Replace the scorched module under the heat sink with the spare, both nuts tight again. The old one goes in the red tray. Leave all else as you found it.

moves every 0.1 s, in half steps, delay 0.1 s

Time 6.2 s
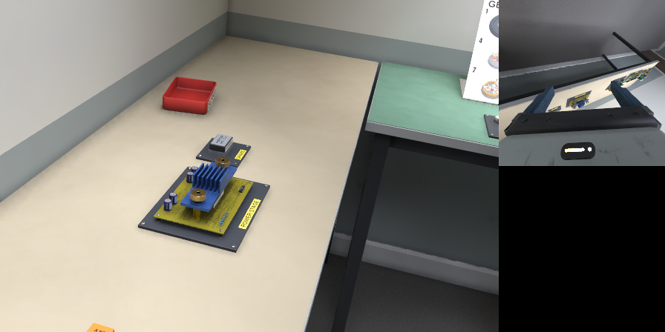C528 R633590470441573466504460408110e749508466

hold
B502500500
B508500500
B515500500
B523500500
B530500500
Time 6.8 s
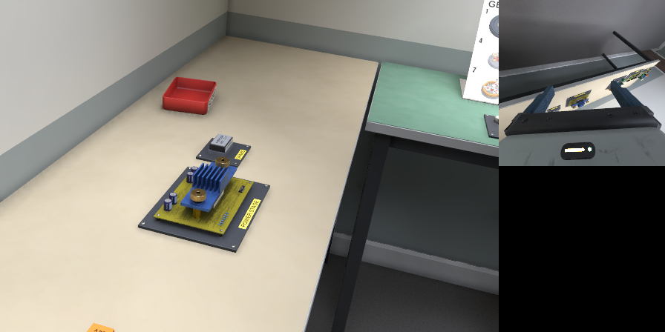C528 R629590469441573466504460408110e746508466

B537500500
B543500499
B548500499
B552500499
B555500499
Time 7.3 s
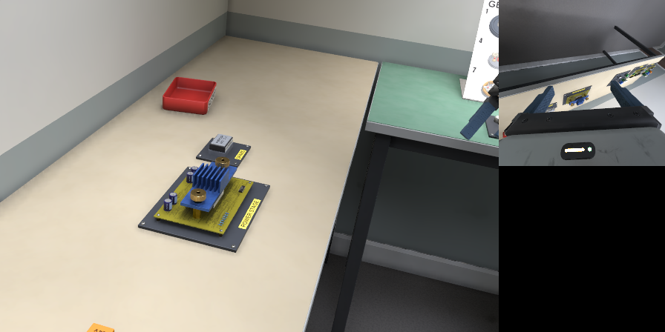C528 R606590468441573466504460408110e725508465

B558500499
B559500499
B558500499
B557500498
B555500498
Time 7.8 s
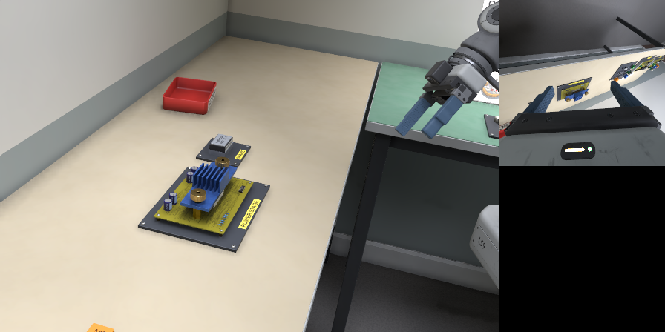C528 R576590466441573466504460408110e694508463

B551500498
B546499498
B541499498
B536499499
B529499499
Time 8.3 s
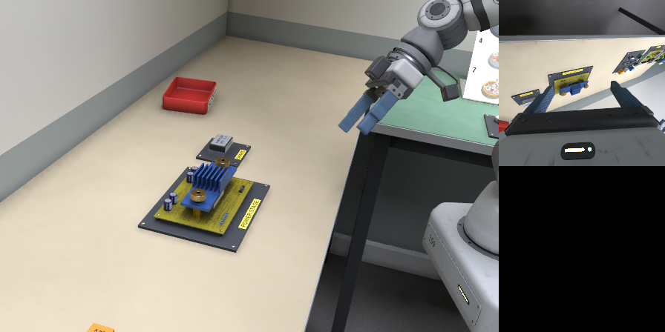C528 R550590465441573466504460408110e668508462

B521499499
B513499500
hold
hold
hold
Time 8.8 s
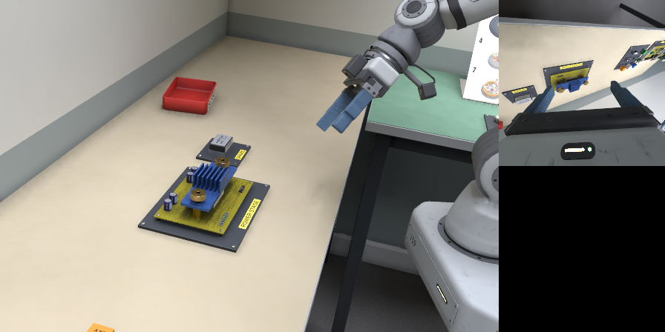C528 R542590465441573466503460408110e658508461

hold
hold
hold
R490504505506500498460 B500500500
R476508509512500493460
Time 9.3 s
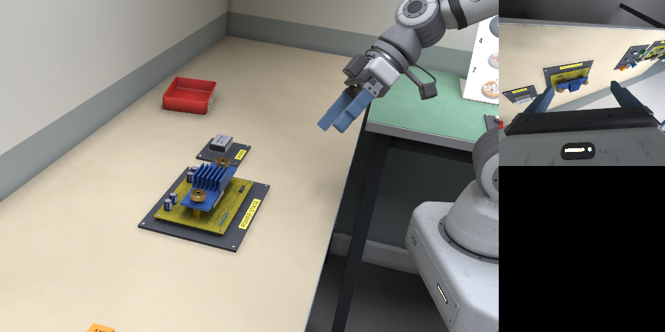C528 R542590465441573466503460408110e658508461

R455516516521498487460
R439522521531496480460
R421528526537492474460
R413528529536490468460
R409530529532490464466
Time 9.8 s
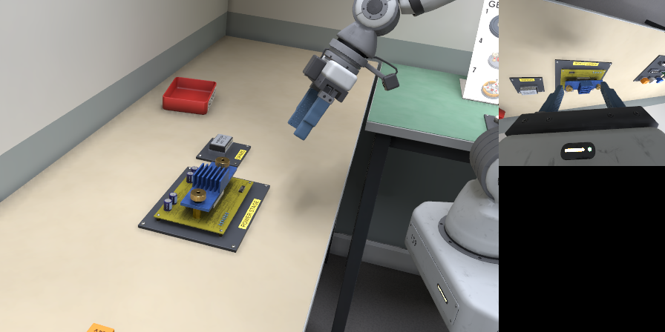C528 R527596470456588484503484401067e640504468

R411528529526488461500
R415528528520486459500
R419526526514486461500
R435524519506488468500
R453524512503492476500
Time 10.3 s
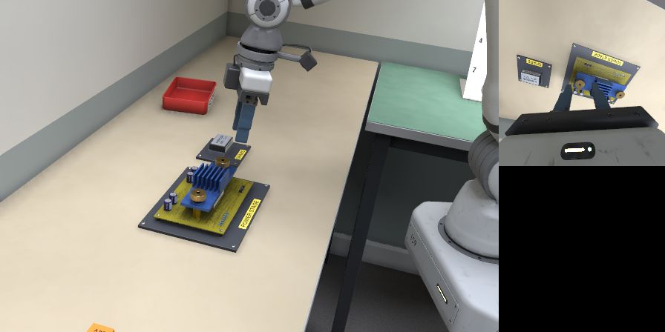C528 R504603477491600500512501401037e598507472

R474528507501496488500
R492530502500498496500
R500522500
R500512500
hold
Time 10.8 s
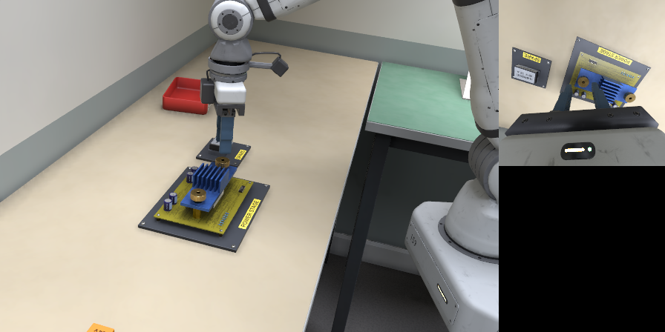C528 R499610479500600500515500401037e584513473

hold
hold
R502510496
R502522494
R502536496
R502542498
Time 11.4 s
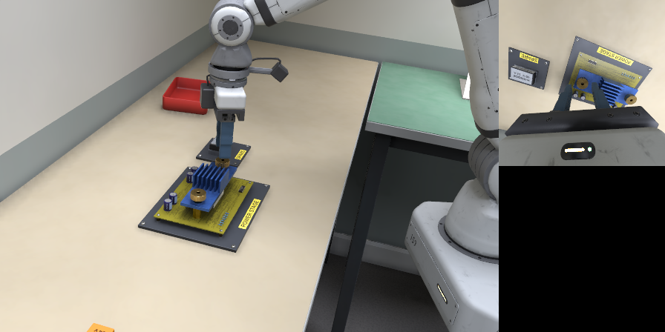C528 R499612478500600500515500401037e583513473

R500532500
R500518500
hold
R500502500
R500500500
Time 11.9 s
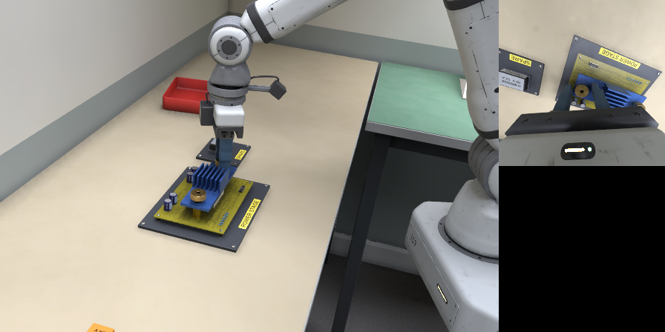C528 R499620478500600500515500401037e580515473

R500500500500498500462
hold
hold
hold
hold
hold
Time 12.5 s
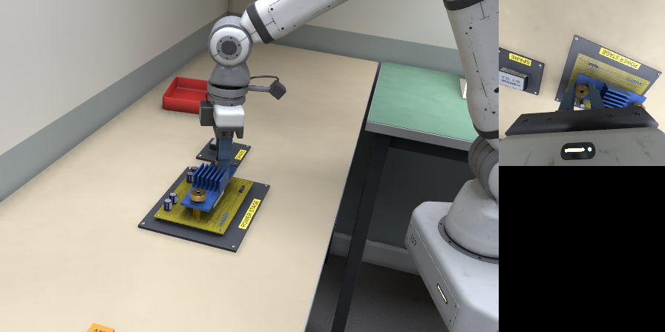C528 R499620478500600500516500401024e580515473

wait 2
R500500500500450500500
R500500500498400500500
R500500500498380500500
R500500500498380500500
R500500500498380500500
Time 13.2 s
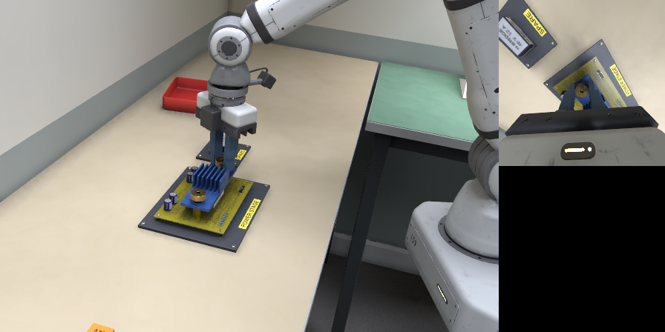C528 R499620478500600501575500434024e580515473

R500500500498378500500
R500500500498378500500
R500500500498378500500
R500500500498378500500
R500500500498378500500
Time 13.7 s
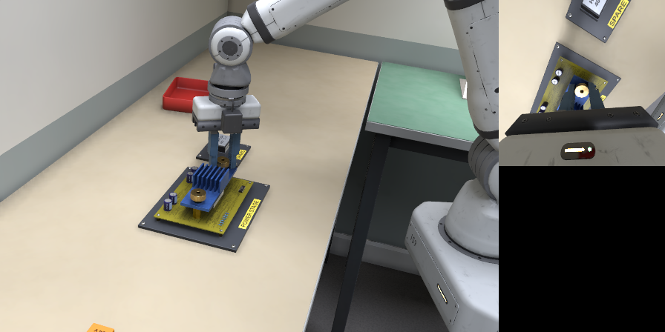C528 R499620478500600501592500540024e580515473

R500500500498380500500
R500500500498380500500
R500500500498378500500
R500500500498378500500
R500500500498378500500
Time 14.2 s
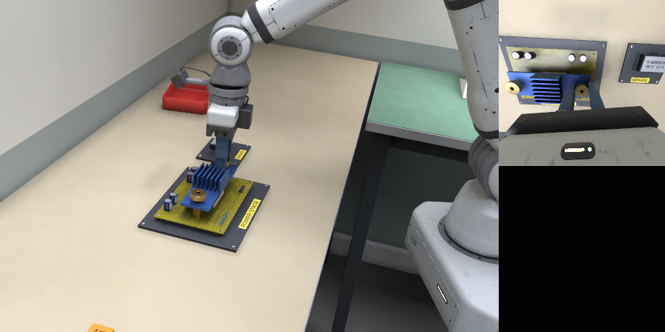C528 R499620478500600501504499600024e580515473

R500500500498378500500
R500500500498378500500
R500500500498378498500
R500500500498378498500
R500500500498378500500
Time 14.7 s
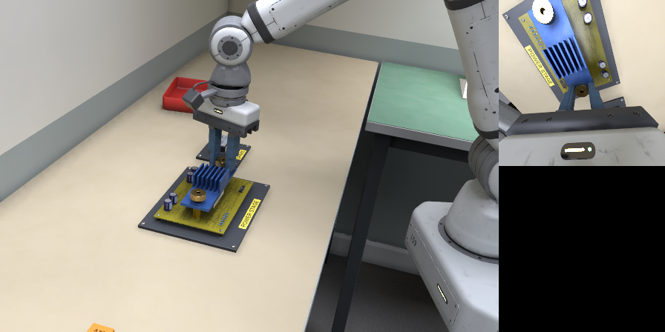C528 R499620478500600501412499547024e580515473

R500500500498378500500
R500500500498380500500
R500500500498380500500
R500500500498378500500
R500500500498378500500
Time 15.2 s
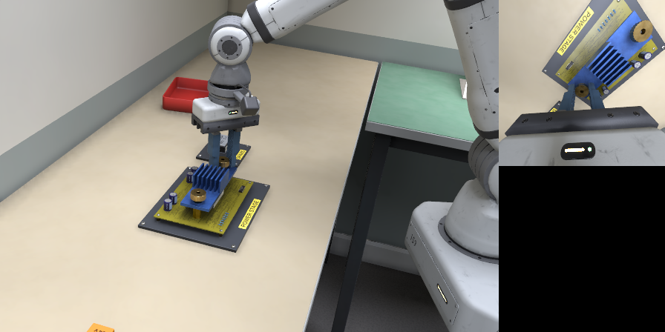C528 R499619478500600500419500441024e580515473

R500500500498386500500
R500500500498428500500
hold
R500500500498496500500
hold
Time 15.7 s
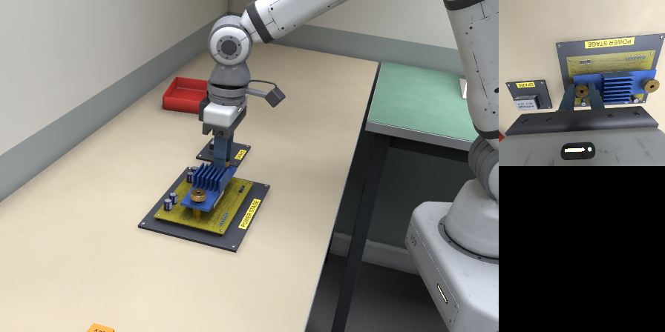C528 R499619478500600500473500404024e580515473

hold
R500500500500500500510
R500500500500500500509
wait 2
R500500500500508500500
R500500500500550500500
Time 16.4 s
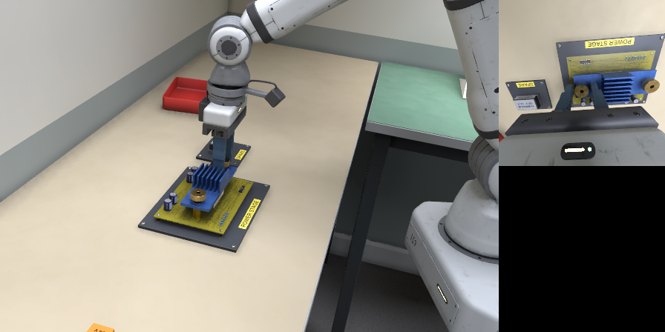C528 R499619478500600500472500404033e580515473

R500498500500594500500
R502498500500616500500
R502500500502622500500
R500500500502622500500
R498500500502622500500
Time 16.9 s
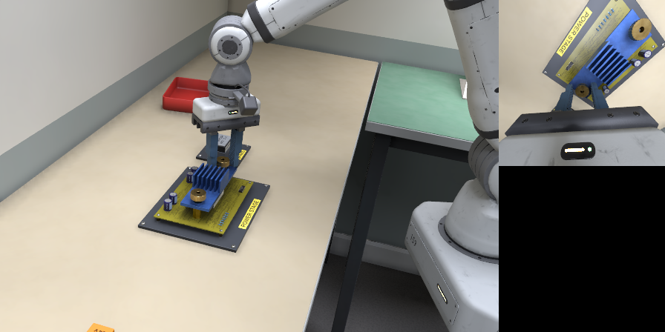C528 R500619478500600500407500463033e580515473

R500500500500622500500
R500500500500622500500
R500498500500622498500
R500498500502620498500
R500500500502620500500
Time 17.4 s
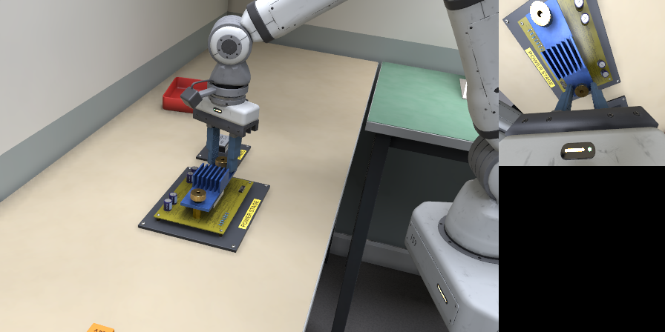C528 R499619478500600500427500568033e580515473

R502500500502622500500
R502500500500622500500
R500500500500622500500
R500500500500622500500
R500500500500622500500
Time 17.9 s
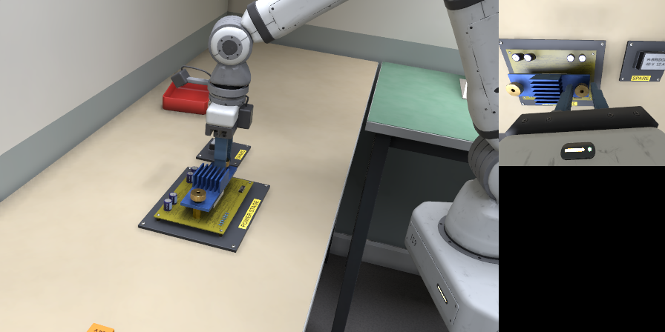C528 R499619478500600500530500595033e580515473

R500500500500620498500
R500498500502620498500
R500500500502622500500
R500500500502622500500
R500500500500622500500
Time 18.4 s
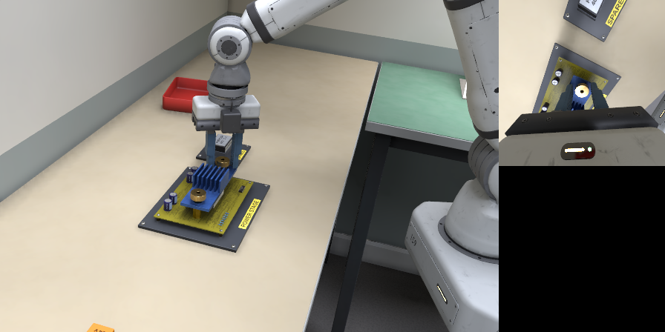C528 R499620478500600500599500514033e580515473

R500500500500614500466
R502498500500572500500
hold
R500500500
R500500500500492500500
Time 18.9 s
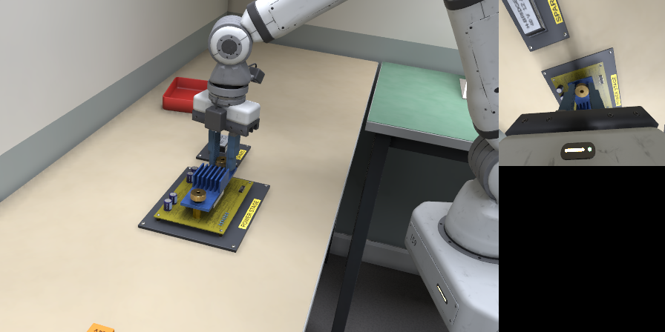C528 R499619478500600500587500451024e580515473

R500500500500450500500
R500500500500404500500
R500500500500382500500
R500500500498380500500
R500500500498380500500
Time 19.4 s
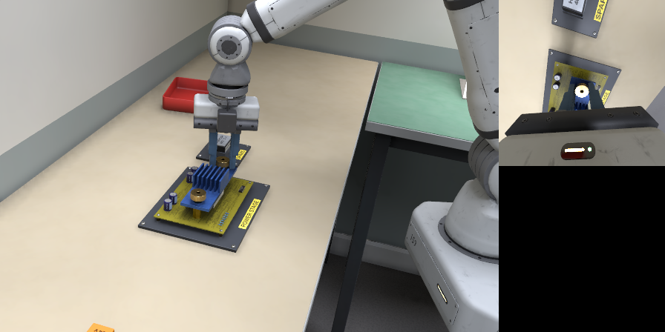C528 R499619478500600500598500518024e580515473

R500500500498378500500
R500500500498378502500
R500500500498378502500
R500500500498378500500
R500500500498378500500
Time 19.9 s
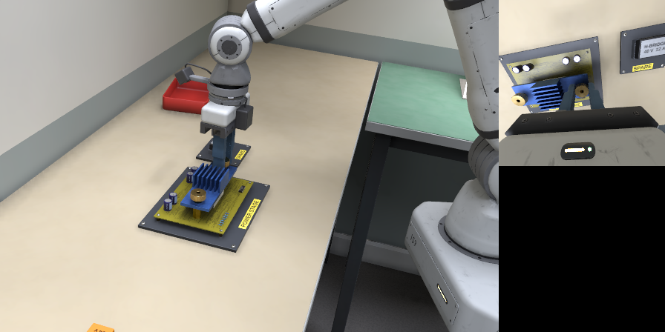C528 R499619478500600500526500597024e580515473

R500500500498380500500
R500500500498380500500
R500500500498378500500
R500500500496378500500
R500500500496378500500
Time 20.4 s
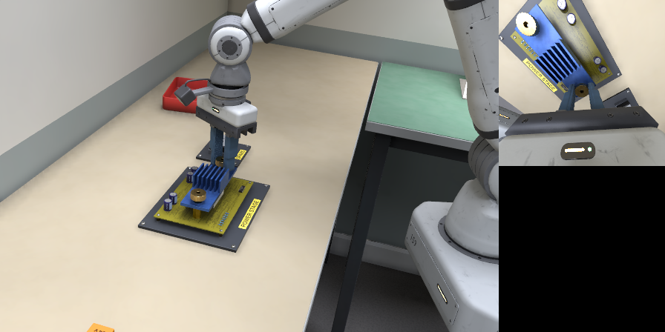C528 R499619478500600501424499565024e580515473

R500500500498378500500
R500500500498378500500
R500500500498378500500
R500500500498378500500
R500500500498378500500
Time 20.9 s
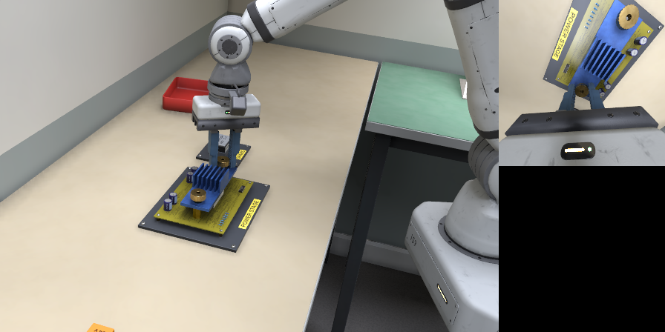C528 R499619478500600500408500460024e580515473

R500500500498378500500
R500500500498388500500
R500500500498428500500
hold
hold
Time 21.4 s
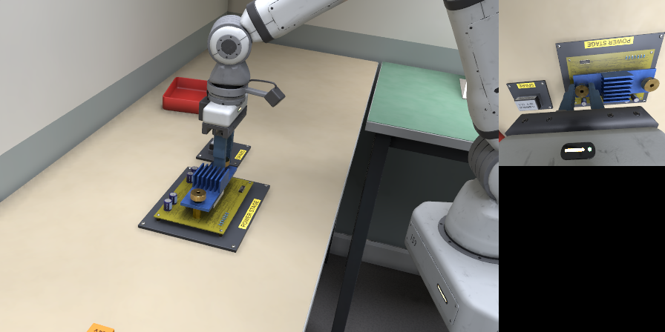C528 R499619478500600500473500404024e580515473

hold
R500500500500500500510
R500500500500500500509
hold
hold
R500500500500526500500
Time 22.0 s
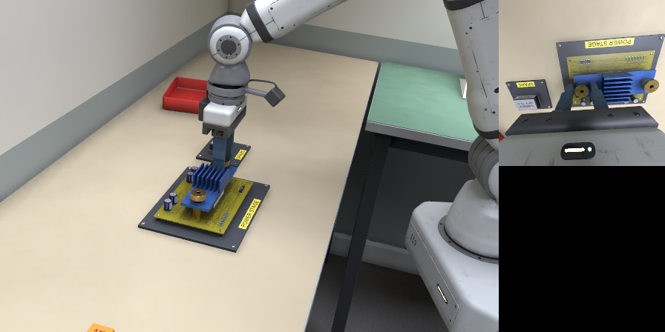C528 R499619478500600500473500404033e580515473

R500500500500574500500
R500498500500610500500
R502498500502620500500
R502500500502622500500
R500500500502622500500
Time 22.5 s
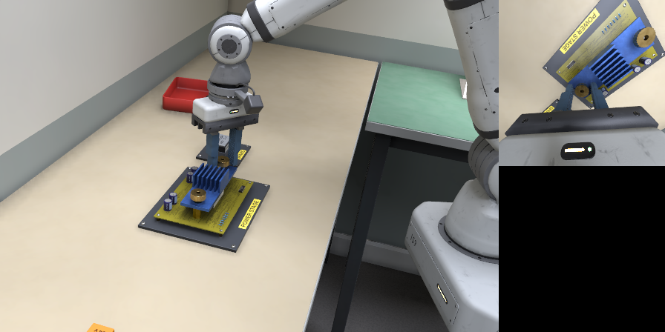C528 R500619478500600500412500453033e580515473

R500500500500622500500
R500500500500620500500
R500500500502620498500
R500498500502622498500
R500500500502622500500
